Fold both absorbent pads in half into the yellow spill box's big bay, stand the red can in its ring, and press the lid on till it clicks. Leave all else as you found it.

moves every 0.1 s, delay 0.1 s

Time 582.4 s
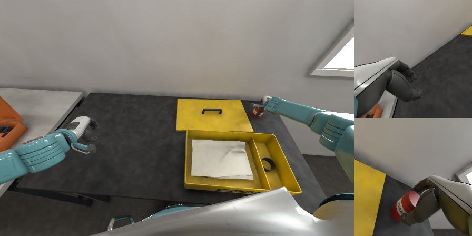C550 R630644387513597521549475583065t515506625i521588626m504585625e610568292 L418610321494596529519529406031t515476624i521430625m504430625e371557236 E489550

Rt500504500i500496500m500495500
Rt500504500i500496500m500495500
Rt500504500i500496500m500501500
Rt500504500i500496500m500501500
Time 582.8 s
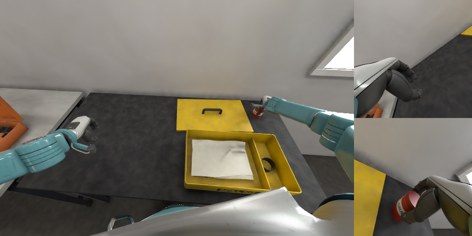C550 R630643387513597521549475583057t515510625i521584626m504580625e610568292 L418610321494596529519529406031t515476624i521430625m504430625e371557236 E489550

Rt500499500i500496500
Ri500495500
Rt500501500i501500500
Rt501515498i500492499m500495499
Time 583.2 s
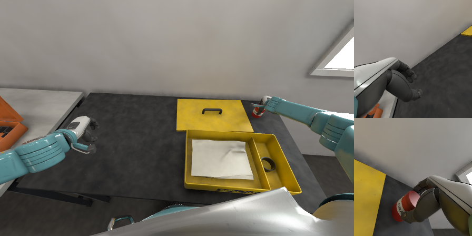C550 R630643387513597521549475583054t515511625i521580626m504581625e610568292 L418610321494596529519529406031t515476624i521430625m504430625e371557236 E489550

Rt502528495i500484497m500491498
Rt503536491i499477495m500488497
R500499500m501488497
R500495500t503536490i499476494m501486497
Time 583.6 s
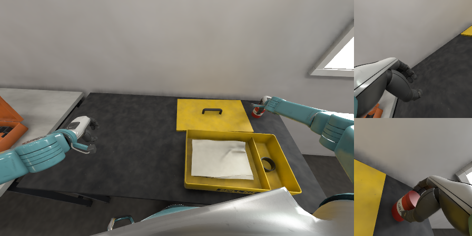C550 R630644387513597521549475583049t515515624i521578625m504580625e610568292 L418610321494596529519529406031t515476624i521430625m504430625e371557236 E489550

R500488500
R500478499
R500470497i499477495
R498465491e521476488
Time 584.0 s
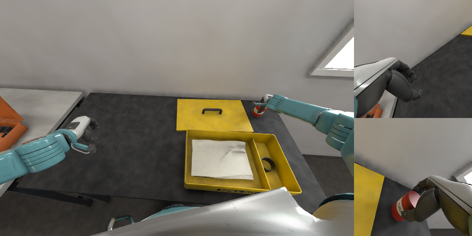C551 R630640387513597521549475583048t515515624i521577625m504579625e613565291 L418610321494596529519529406031t515476624i521430625m504430625e371557236 E489550

R496464484
R494464475
R492465468
R491470463500497501500
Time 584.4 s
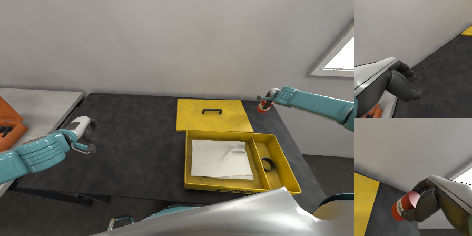C551 R628624380513597522549475583048t515515625i521577625m504578625e623555283 L418611321494596529519529406031t515476624i521430625m504430625e371557236 E489550

R490478458499494501500
R489487453499490500500
R488495449499486500500
R488499447499484501500
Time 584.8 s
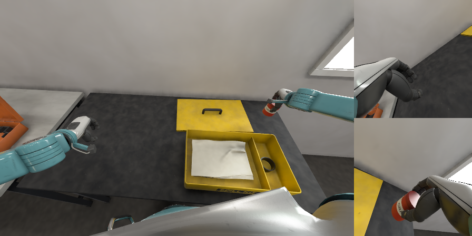C551 R624614363511597523542475587048t515515625i521577625m504578625e632544268 L418611321494596529519529406031t515476624i521430625m504430625e371557236 E489550

R488500447499484501500
R487501446500483501500e504474462
R487501446500483500500e502477460
R487501446499483500500
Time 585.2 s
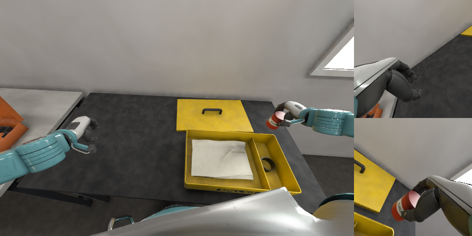C550 R619614344507597524524475594048t515515625i521577625m504578625e636532252 L418610321494596529519529406031t515476624i521430625m504430625e371557236 E489550

R488501446499483501500
R488501446499484501500
R488502448499484500500
R490508456499486500500
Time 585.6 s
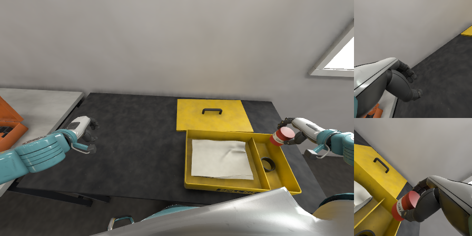C550 R613614319500597525498475597048t515515625i521577625m504578625e635525234 L418610321494596529519529406031t515476624i521430625m504430625e371557236 E489550

R492515466499490501500
R495524481499494501500
R498530492
R500532498
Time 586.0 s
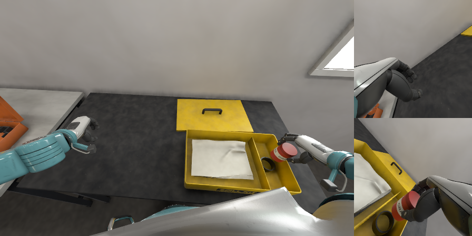C550 R609620305496597525484475596048t515515625i521577625m504578625e632531219 L418610321494596529519529406031t515476624i521430625m504430625e371557236 E489550

R500529499
R500522499
R500515500
R500507500
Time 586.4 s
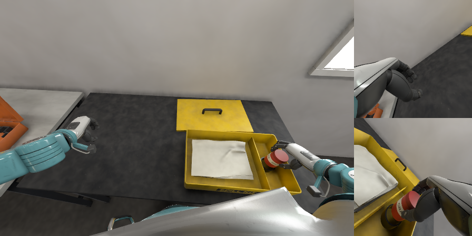C550 R609632304496597524484475595048t515515625i521577625m504578625e632543219 L418610321494596529519529406031t515476624i521430625m504430625e371557236 E489550

hold
hold
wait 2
R500500500
R500501500
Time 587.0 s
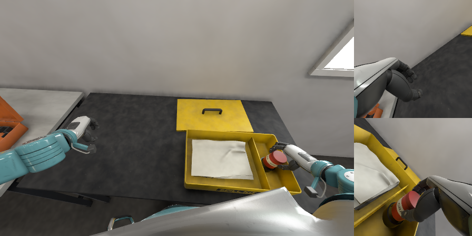C550 R609633304496597524484476596048t515515625i521577625m504578625e632544219 L418610321494596529519529406031t515476624i521430625m504430625e371557236 E489550

R499504500
R499506500
R500508500
R501510499e500507504
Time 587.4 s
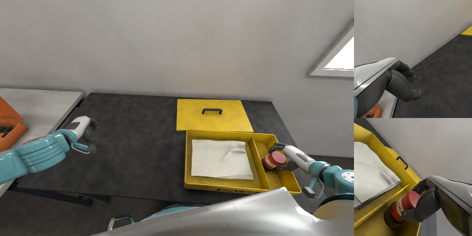C550 R609636304496597524484476596048t515515625i521577625m504578625e632546219 L418610321494596529519529406031t515476624i521430625m504430625e371557236 E489550

R503511498499500499500e507493520
R501510500500500499500e511483536
R499509501e510481542
R499510500500500501500e507487538
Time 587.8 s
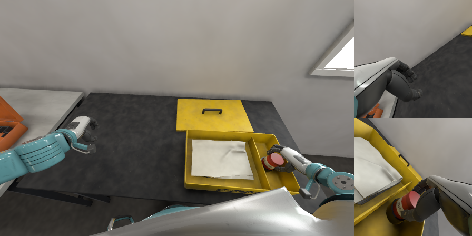C551 R610640304497597524483476596048t516515625i521577625m504578625e634544226 L418610321494596529519529406031t515476624i521430625m504430625e371557236 E489550

R499510500e504494531
R499506500e501498519
hold
hold
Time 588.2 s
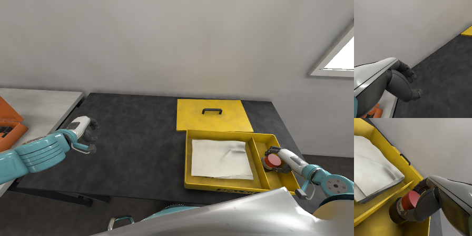C550 R609643304496597524483476596048t516515624i521578625m504579625e636540239 L418611321494596529519529406031t515476624i521430625m504430625e372557236 E489550

hold
R501503500t500521496i499487498m501493499
Rt500502500i500499500m500499500e499500508
R500503499t500499500i500501500m500501500
Rt500498500i500501500m500501500
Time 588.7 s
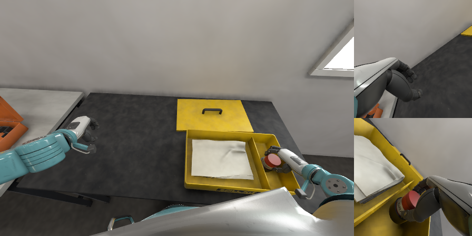C550 R609643304496597524483476596049t515515624i521578625m504579625e637540241 L418610321494596529519529406031t515476624i521430625m504430625e372557236 E489550

R500499499t500498500i500501500m500501500
R501492500t500498500i500502500m500502500
R500483500t500492500i500507500m500508500e499489489
R500476500t500494500m500507500e499482485
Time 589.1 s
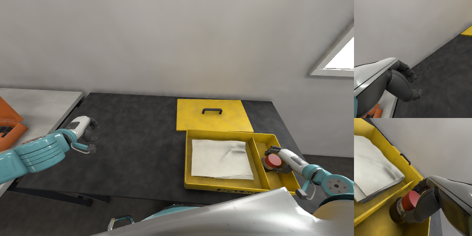C550 R609642304496597524483476596054t515512624i522581625m504582625e636539240 L418610321494596529519529406031t515476624i521430625m504430625e371557236 E489550

R499470502t500496500m500504500e497482482
R498467504t500500499i499500500m500499500e496481482
R493472512500501500500t500501500e498483499
R487480523499503500500t500501500
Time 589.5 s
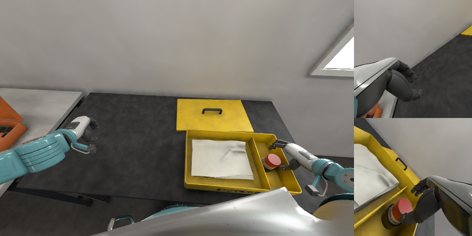C550 R609630305496597524483476596066t515507624i522587625m504587625e635531233 L418610321494596529519529406031t515476624i521430625m504430625e371557236 E489550

R479491535497504500500
R474498541496505500500
R472502544496505500500
R472502545497506500500
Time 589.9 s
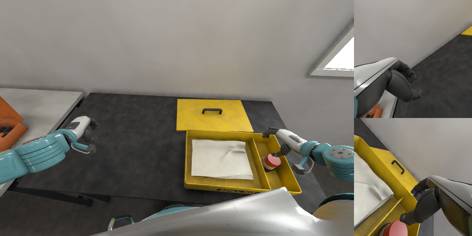C551 R601625318497598520488479597064t515507624i521586625m504586625e636529246 L418610321494596529519529406031t515476624i521430625m504430625e371557236 E489550

R472502545497506500500
R473501545496506500500
R472501545496506500500
R472501545496506500500
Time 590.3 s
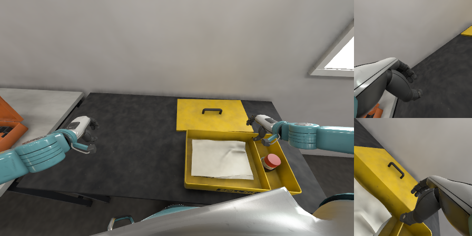C550 R589626336499599515497485599064t515507624i521586625m504586625e634541262 L418610321494596529519529406031t515476624i521430625m504430625e371557236 E489550

R472502545496505500500
R473502545497505500500
R473501545497506500500e472520541
R472501545497506500500
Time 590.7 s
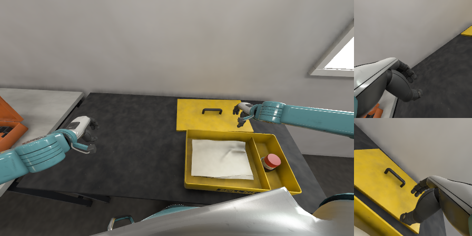C550 R578627355499600509504491599064t515507624i521586625m504586625e626554279 L418610321494596529519529406031t515476624i521430625m504430625e371557236 E489550

R472501546497505500500
R473503545496505500500
R475504542497506500500
R477506538498505500500
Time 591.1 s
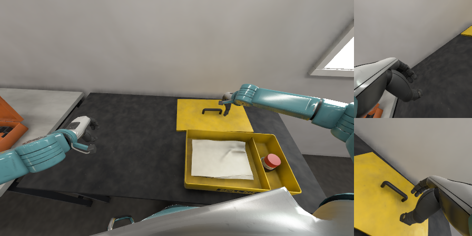C550 R566628374499600503512497599064t515507624i521586625m504586625e611561296 L418610321494596529519529406031t515476624i521430625m504430625e371557236 E489550

R483512528499504499500
R490518517499502499500
R496519508
R500515503
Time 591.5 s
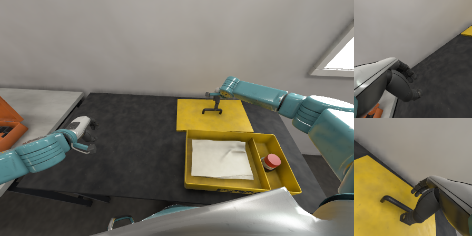C551 R558632386500600499518501598064t515508624i521586625m504586625e596565305 L418610321494596529519529406031t515476624i521430625m504430625e372557236 E489550

R501508500
hold
hold
hold
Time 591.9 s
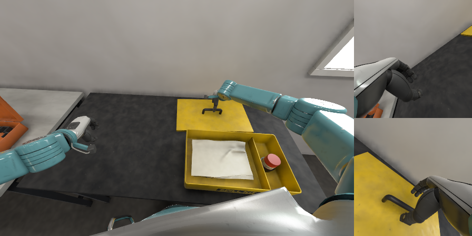C550 R558636387500600499518501598064t515508624i521586625m504586625e594567305 L418610321494596529519529406031t515476624i521430625m504430625e371557236 E489550

R500508500t500505500i500496500m500495500e498500501
R500516500
R500523500i500495500m500495500
R500526500t500504500i500495500m500495500
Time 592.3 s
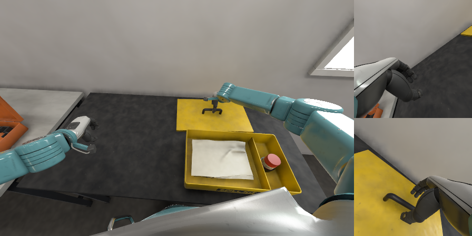C550 R558641387500600500518500598056t515511624i521583625m504582625e593567305 L418610321494596529519529406031t515476624i521430625m504430625e371557236 E489550

R500523500t500504500i500495500m500495500
R500517500t500504500i500495500m500495500
R500510500t500504500i500495500m500495500
Rt500504500i500495500m500495500
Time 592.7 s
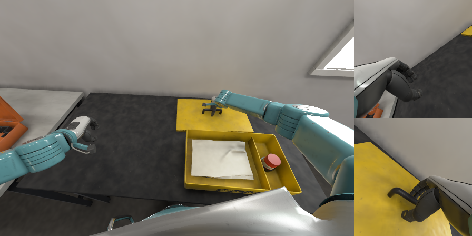C550 R558649387500600499518500598046t515515624i521577626m504576625e589572305 L418610321494596529519529406031t515476624i521430625m504430625e371557236 E489550

Rt500504500i500495500m500495500
Rt500504500i500494500m500495500
Rt500504500i500495500m500495500
Rt500504500i500494500m500495500
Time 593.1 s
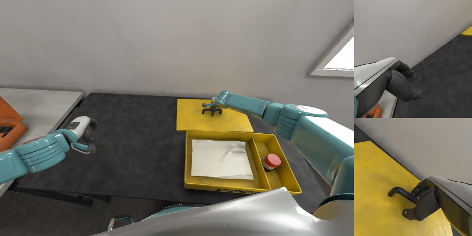C550 R558650387500600500518500598037t516519624i521571626m504571625e588572305 L418610321494596529519529406031t515476624i521430625m504430625e371557236 E489550

Rt499504500i500494500m500495500
Rt499505500i500494500m500495500
Rt500505500i500494500m500494500
Rt500505500i500494500m500494500
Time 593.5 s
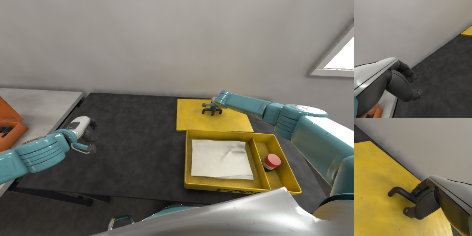C550 R558650387500600500518500598024t515525625i521563626m504564626e588572305 L418610321494596529519529406031t515476624i521430625m504430625e371557236 E489550

Rt500505500i501494500m500494500
Rt500505500i500494500m500494500
Rt500505500i500494500m500494500
Rt500505500i500494500m500494500
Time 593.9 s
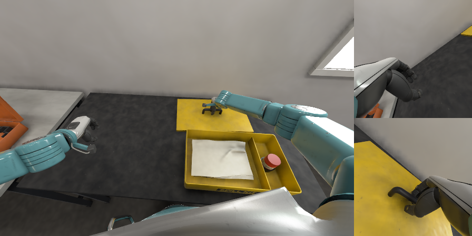C550 R558650387500600500518500598011t515530625i521556626m504557626e588572305 L418610321494596529519529406031t515476624i521430625m504430625e371557236 E489550

Rt500505500i500495500m500494500
Rt500505500
Rt500506500
Rt500506500
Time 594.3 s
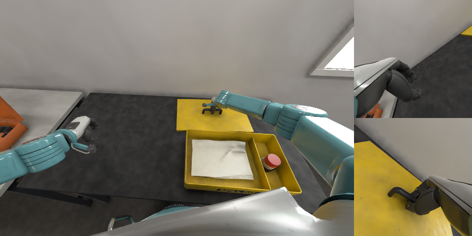C551 R558650387500600500518500598001t515536625i521554627m504551626e588572305 L418610321494596529519529406031t515476624i521430625m504430625e371557236 E489550

Rt500506500i500497499
Rt501512495i499487495m500495497
Rt503524489i498479491m501491495
Rt505533481i497473486m501488493
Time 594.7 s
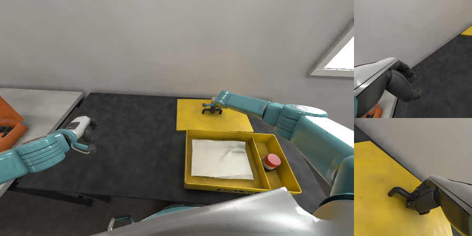C550 R558650387500600500518500598000t515540624i522552626m504548624e588572305 L418610321494596529519529406031t515476624i521430625m504430625e371557236 E489550

R500497500t504530484i497475487m501491495
R500493500
R500487501
R500481501
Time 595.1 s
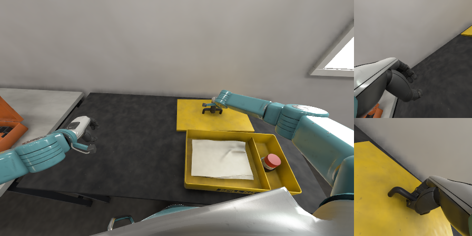C551 R558649387500600500518500598000t516542623i521550625m505544623e588572305 L418610321494596529519529406031t515476624i521430625m504430625e371557236 E489550

R500473500
R500467499
R500463499e514482501
R499461497e514481501
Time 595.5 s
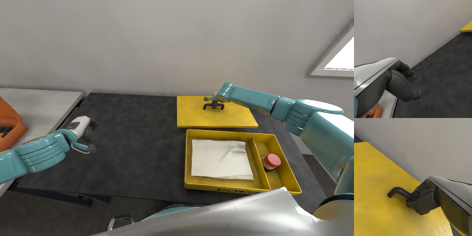C551 R558639387500600500518500598000t515542623i521550625m505544623e593568305 L418610321494596529519529406031t515476624i521430625m504430625e371557236 E489550

R498462492e516482498
R498465486e517485496
R496472478e518488492
R495479470e519491490
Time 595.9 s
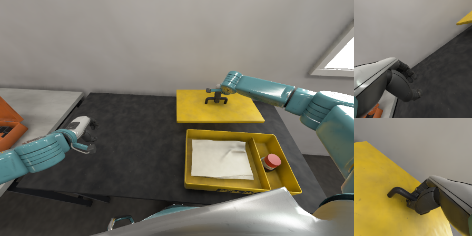C551 R557624384500600500518500598000t515542623i521550625m505544623e600561304 L418610321494596529519529406031t515476624i521430625m504430625e371557236 E489550

R494487464e519494488
R493492460499499500500m500493495e519497486
R492497457499498500500e517498486
R492500455e516499486
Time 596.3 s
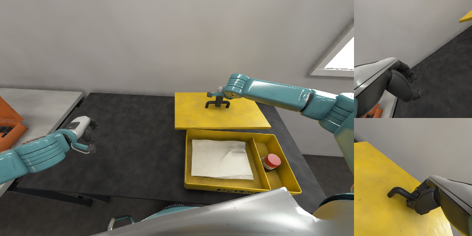C551 R555618369500600500517500598000t515542623i521550625m505544623e608558299 L418610321494596529519529406031t515476624i521430625m504430625e371557236 E489550

R493502455500498500500e514500487
R493502454e511501488
R492501455499499500500e510501489
R492501456499498500500e507502491
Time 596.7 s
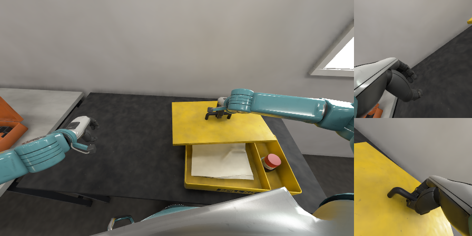C551 R552618350500600501515499599000t515542623i521550625m505544622e614558293 L418610321494596529519529406031t515476624i521430625m504430625e371557236 E489550

R493502462e506502493
R495501469499499500500t504528486m500493495
R496500478
R497500485
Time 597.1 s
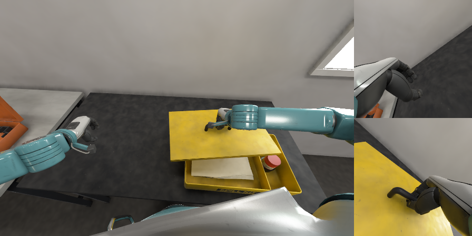C551 R549619333500600500513500599000t515542623i521550625m505544622e616559290 L418610321494596529519529406031t515476624i521430625m504430625e371557236 E489550

hold
R499499498
hold
hold
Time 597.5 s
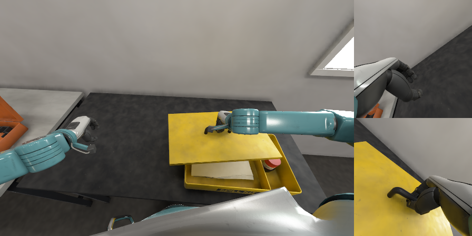C551 R549619330500600500513500599000t515542623i521550625m505544622e617560290 L418610321494596529519529406031t515476624i521430625m504430625e371557236 E489550

B499500498
B494497488
B485493472
B477489458
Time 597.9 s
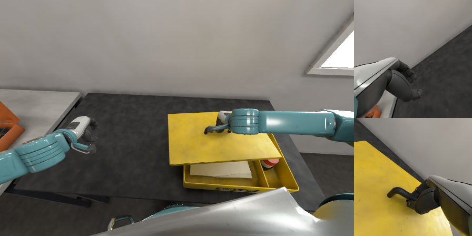C551 R549619330500600499513500599000t515542623i521550625m505544622e616560291 L418611321494596529519529406031t515476624i521430625m504430625e372557234 E489550

B474488455
B479490464
B490495481
hold
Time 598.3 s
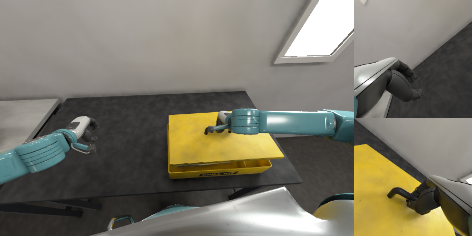C550 R548619331500600500513500599000t515542623i521550625m505544622e616560290 L417610321494596529519530406031t515476624i521430625m504430625e370557236 E489550

hold
hold
hold
hold
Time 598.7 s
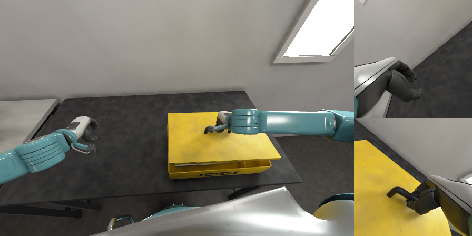C551 R549619330500600500513500599000t515542623i521550625m505544622e617560290 L418610321494596529519529406031t515476624i521430625m504430625e371557236 E489550

hold
R500502501500501501500
R500505500500501502500
R501507500500502502500
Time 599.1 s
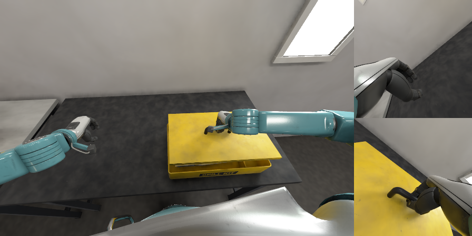C551 R549620331499600500514500599000t515542623i521550625m505544622e617560290 L418610321494596529519529406031t515476624i521430625m504430625e371557236 E489550

R500509501500502503500
R500509501
R501509499500501501500
R500509498500501501500
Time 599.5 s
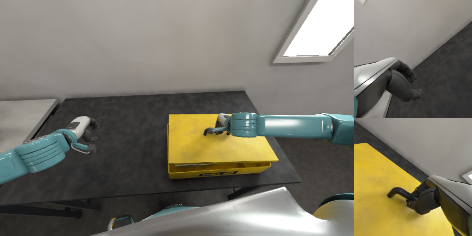C551 R549624331496600500516501599000t515542623i521550625m505544622e617561288 L418610321494596529519529406031t515476624i521430625m504430625e371557236 E489550

R500508497t504527486i497475487m500492495
R500505494
R501502490
R500499489501499500500
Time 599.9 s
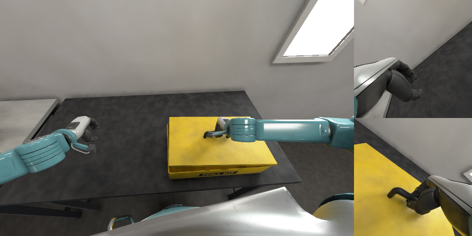C551 R549627329495600500516501599000t515542623i521550626m505543622e617563288 L418610321494596529519529406031t515476624i521430625m504430625e371557236 E489550

R500499489
R500501491502499500500
R499502494503498500500
R496502497
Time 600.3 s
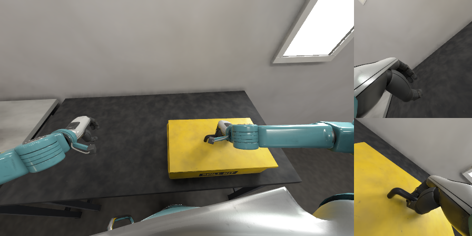C551 R549628325495600502515499599000t515542623i521550625m505543622e618563286 L418610321494596529519529406031t515476624i521430625m504430625e371557236 E489550

R493501499502499499500
R491500500
R490500500501499500500
R492500500
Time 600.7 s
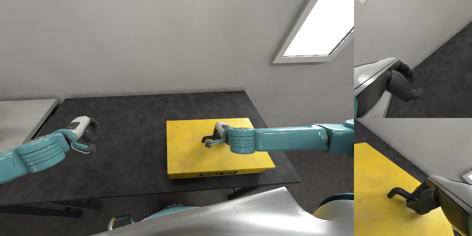C551 R546629325496600505513496599000t515542623i521550625m505543622e616566287 L418610321494596529519529406031t515476624i521430625m504430625e371557236 E489550

R494501500501500499500
R496501501
R498501501501499498500
R501502500
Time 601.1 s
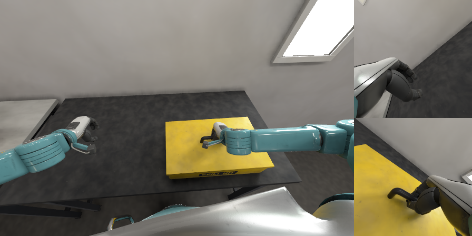C550 R545630325497600506513495599000t515542623i521550625m505543621e614568288 L418610321494596529519529406031t515476624i521430625m504430625e371557236 E489550

R501503500
hold
hold
R500504500
R500506500
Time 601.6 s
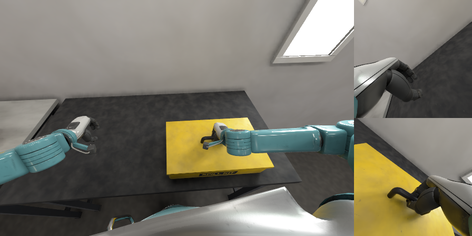C550 R545630325498600506512494599000t515542623i521550625m505543621e614568288 L418610321494596529519529406031t515476624i521430625m504430625e371557236 E489550

R500509500
R500512500
R500514500t504526487m500496498e496503502
R500513500t504529485i497478488
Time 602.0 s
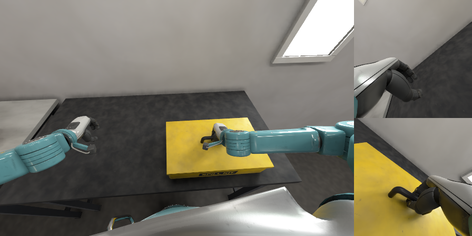C550 R545632326498600507512493599000t515542622i521549625m505542621e614569288 L418610321494596529519529406031t515476624i521430625m504430625e371557236 E489550

hold
Rt504529485
hold
hold
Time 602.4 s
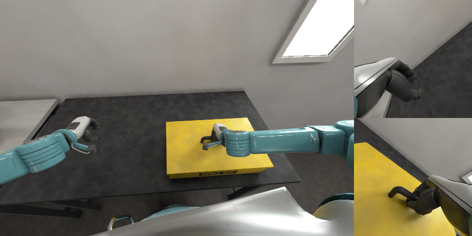C550 R545632326498600507512493599000t515542622i521549625m505543622e614568289 L418610321494596529519530406031t515476624i521430625m504430625e371557237 E489550

R500507500
R500502500
R500499500
R500497501
hold
